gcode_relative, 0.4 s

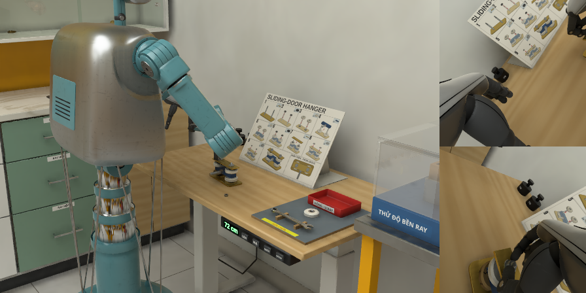R 419 -66 66, 0 -2 -100, 85 53 -1, 4, tips 19 33 106, 18 60 108, 7 44 66. L 417 199 143, 0 0 -100, -93 36 0, 96, tips 15 12 123, 21 -106 124, 4 -106 125. Base. Camera -779 -1623 749, 58 76 -31, 79 -61 0

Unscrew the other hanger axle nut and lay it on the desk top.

T1 G91 G1 X-0.4 Y2.3 Z0.1 A-0.1 B0.3 C41.9 S1.2
